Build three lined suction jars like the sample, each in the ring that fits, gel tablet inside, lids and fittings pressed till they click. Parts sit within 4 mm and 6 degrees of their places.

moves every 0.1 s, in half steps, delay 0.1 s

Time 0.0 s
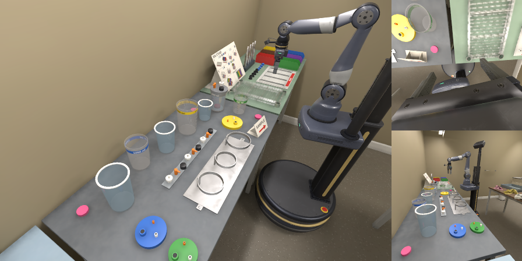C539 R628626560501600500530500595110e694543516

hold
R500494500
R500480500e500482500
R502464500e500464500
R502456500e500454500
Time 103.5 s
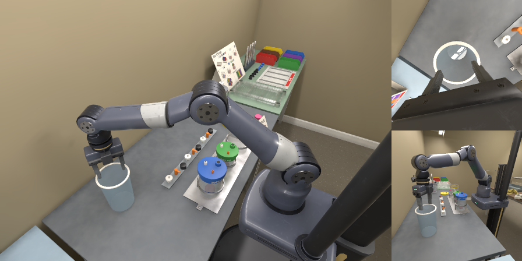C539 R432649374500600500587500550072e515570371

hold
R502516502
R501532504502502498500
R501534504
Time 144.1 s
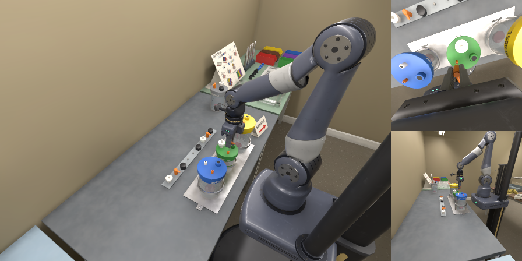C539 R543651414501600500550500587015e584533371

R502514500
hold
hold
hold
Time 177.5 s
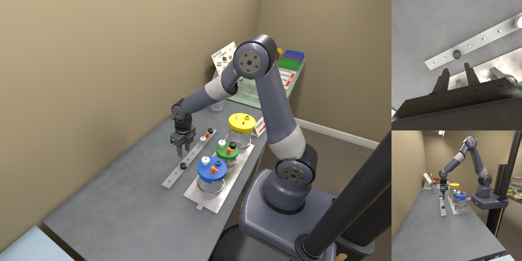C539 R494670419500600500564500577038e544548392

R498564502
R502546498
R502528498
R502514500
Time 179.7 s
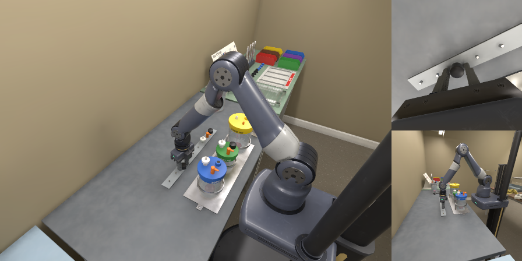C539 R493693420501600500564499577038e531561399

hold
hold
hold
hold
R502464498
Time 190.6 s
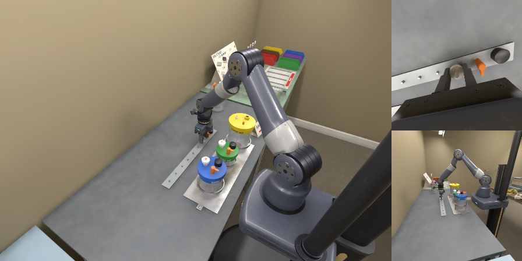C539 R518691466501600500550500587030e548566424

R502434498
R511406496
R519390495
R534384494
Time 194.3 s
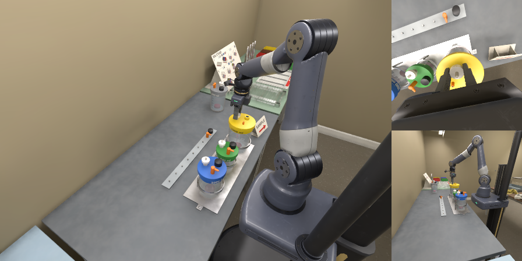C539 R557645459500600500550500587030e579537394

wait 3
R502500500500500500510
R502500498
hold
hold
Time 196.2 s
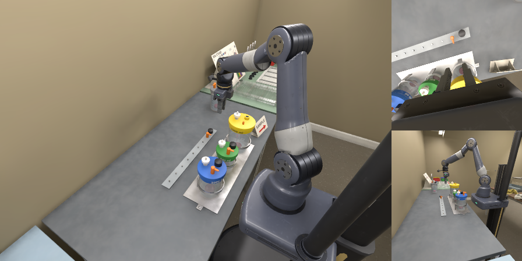C539 R537646471501600500550500587027e570542404

R437594536
R455598527
R475600514
R491588505
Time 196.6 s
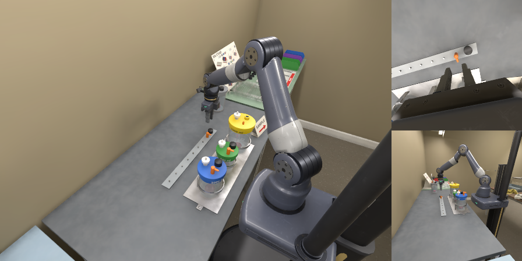C539 R525667478501600499550500587027e559555419

R498570502
R502548498
R502530498
R502512498
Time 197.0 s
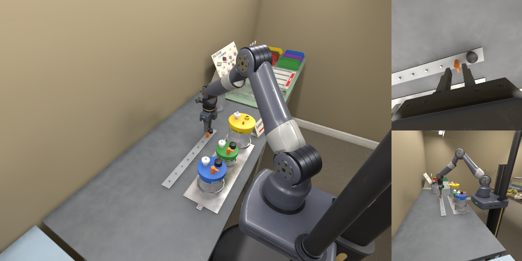C539 R524681478500600500550500587027e555563426

R502504498
hold
hold
R502522498500502500500
R503544496
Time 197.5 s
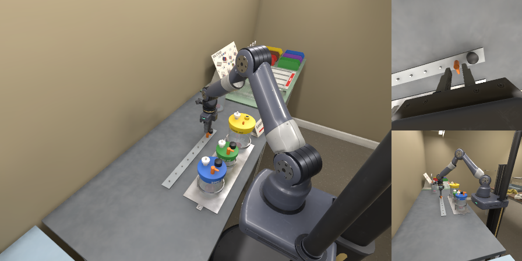C539 R524682478500600500550500587027e554564426

R500544498
R500530498
R500516498
hold
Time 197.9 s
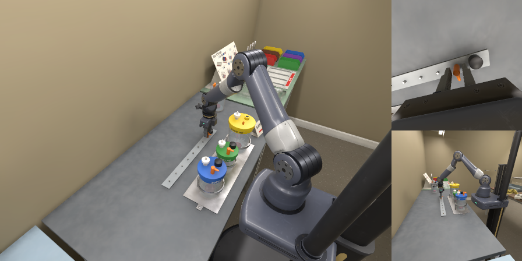C539 R524691478500600500551500586027e552568430

hold
R502498500500500500473
hold
hold
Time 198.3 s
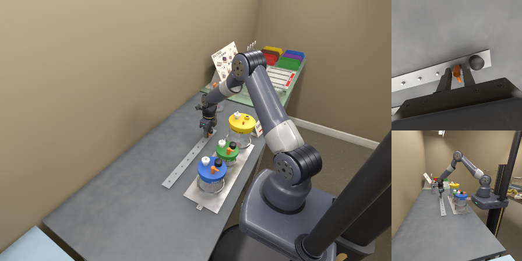C539 R524692478500600500551500586022e552569430

hold
hold
hold
R500464498
R500428498
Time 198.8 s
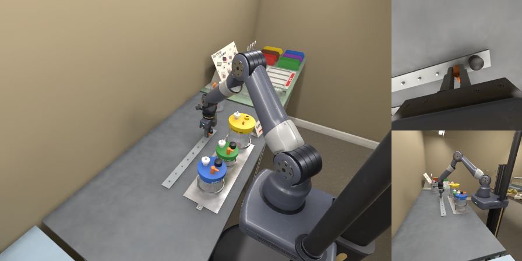C539 R524692478500600500551500586015e552569430

R502396498
R505380497
R514386488
R526400478
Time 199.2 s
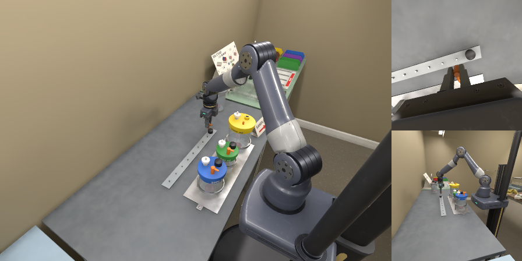C539 R524671478500600500551500586015e557558422

R544406467
R558404457
R565398451
R568398449
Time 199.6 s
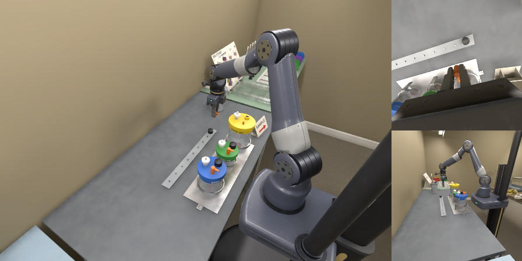C539 R533650471500600500551500586015e567545408

R563408452
R559424453
R565454451
R574484446
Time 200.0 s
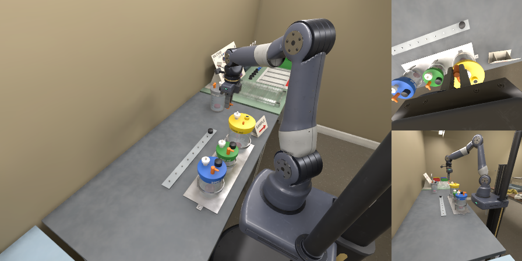C539 R546631461500600500551500586015e578536391

R572510448
R561524454
R539540472
R519550487
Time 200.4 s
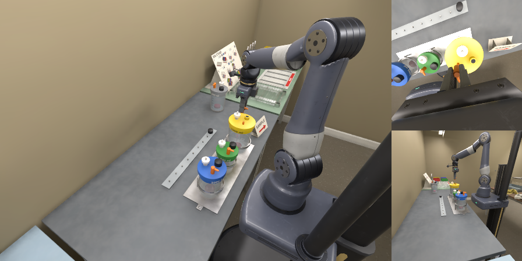C539 R561631450500600500551500586015e585533379

R505544497
R500528500
R500512500
hold
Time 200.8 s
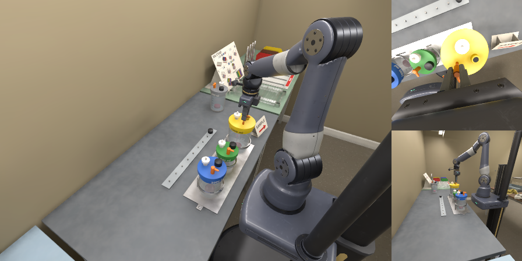C539 R563640448500600499551500586015e584534382

hold
R500500500
R500504500500498500500
R500506502
R500506502502498500500
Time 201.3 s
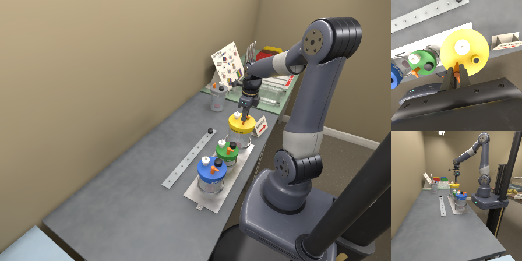C539 R563640448500600500550500586015e584534382

R500506502
R500508500
R500510500
R500512500
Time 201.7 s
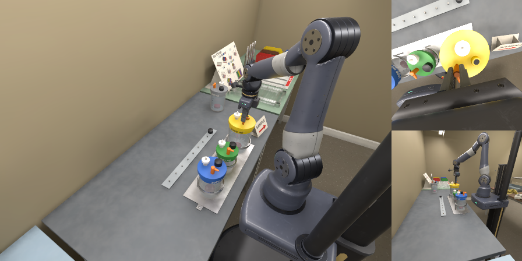C539 R563642448500600500550500587015e584534383

R500512500
R500510500
R500510500
R500510500
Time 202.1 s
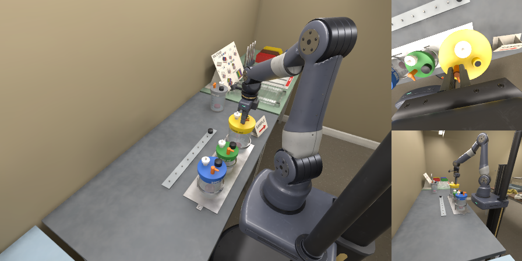C539 R563645448500600500550500587015e583534384

R500512500
R500516500
R500520500
R500524500
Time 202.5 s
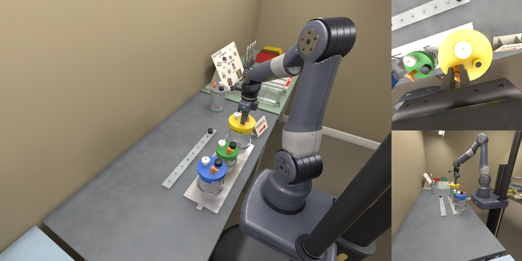C539 R563645448500600501550500587015e583534385

R500500500
hold
hold
hold
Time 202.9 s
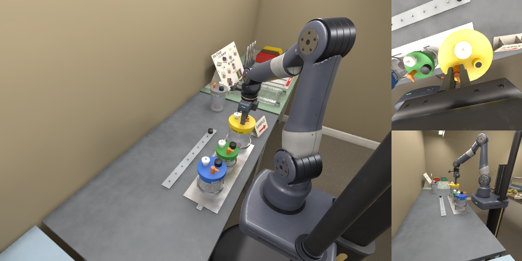C539 R563646448500600500550500587015e583535385

hold
hold
R500498500500500500510
hold
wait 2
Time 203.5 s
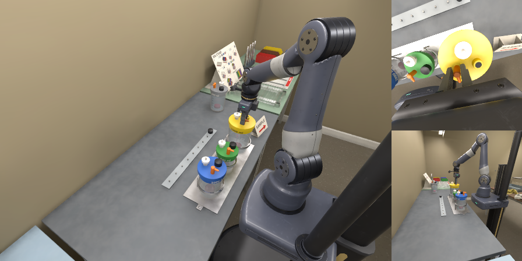C539 R563646448500600500550500587025e583534385

R500494498
R500468498
R500440500
R499428504
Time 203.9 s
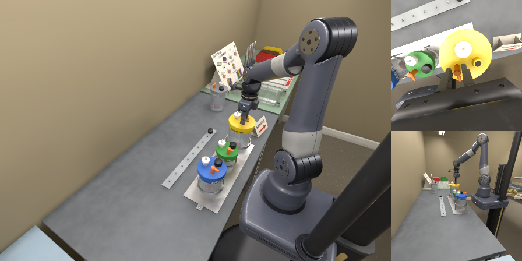C539 R563643448500600500550500587025e584534383

R492438511498500500505
R472468534
R452494557500500500510
R441504569
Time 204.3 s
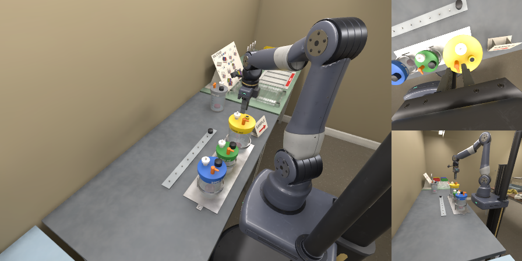C539 R560631452500600500550500587025e584534381

R441508569500500500511
R449526562
R452550555
R452568557
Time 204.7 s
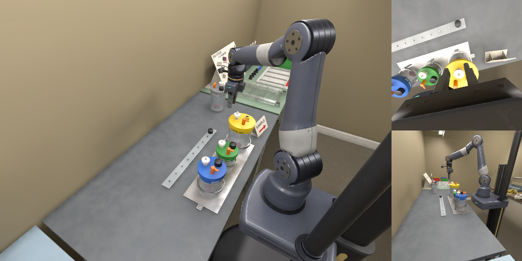C539 R548633466501600500550500587036e577538396

R449580562502500502503
R446588564
R449588560
R457584551
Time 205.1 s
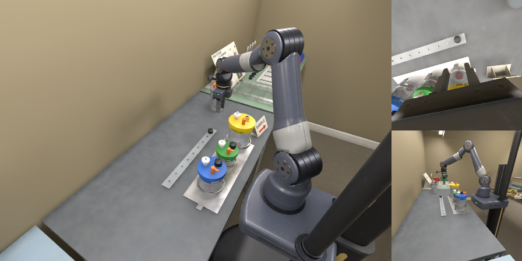C539 R537650479500600500550500587039e567548413

R467582539502502500500
R482590521
R494596509
R500584502
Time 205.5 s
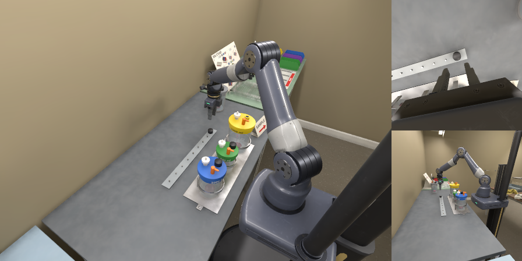C539 R529669488500600500550500586039e559561426

R502564500
R502540498
R502524498
R500510498
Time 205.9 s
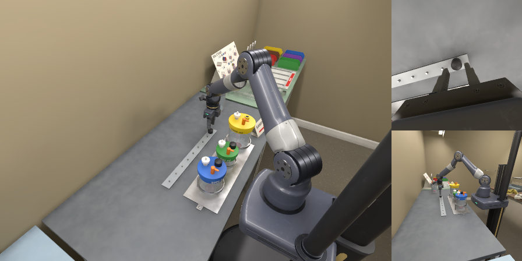C539 R529684488500600500550500586039e557568432

hold
hold
R502502498
R502518498
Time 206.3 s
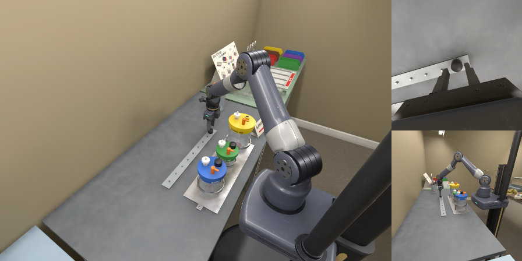C539 R529685488500600500550500586039e556569433

R500534498498500500500
R500534500
R500526500
hold
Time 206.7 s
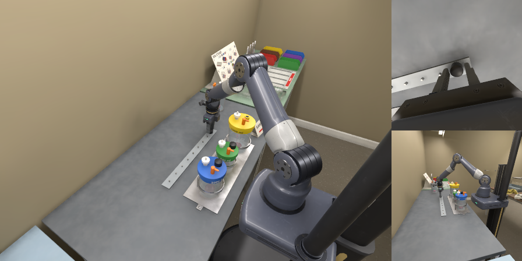C539 R529692488500600499550500586039e555573435

R502502498
R502498498502500500481
hold
R500498498
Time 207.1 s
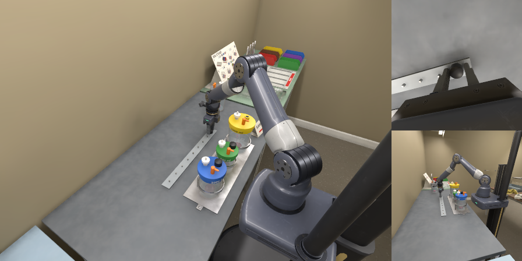C539 R529693488500600500550500586032e555574436

hold
hold
hold
R500468498
R500434498
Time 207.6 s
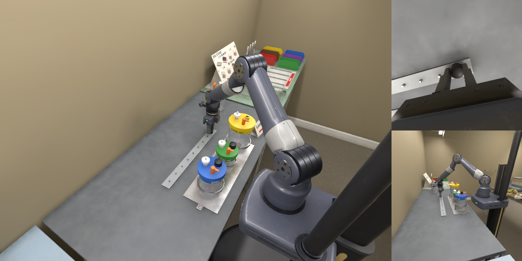C539 R529692488500600500550500586030e555573435

R502406498
R502392498
R507392495
R514402488
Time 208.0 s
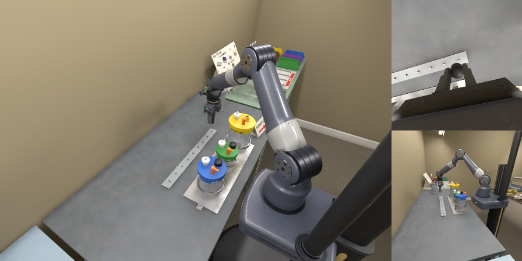C539 R529672488500600501550500586030e559563428

R533412475
R549416464
R560416458
R563412454
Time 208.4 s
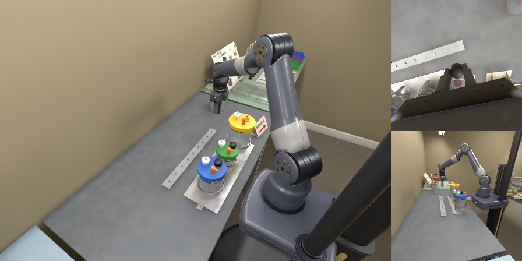C539 R537653483500600501550500586030e566552418

R565408452
R563414454
R558434459498500498500
R556458461
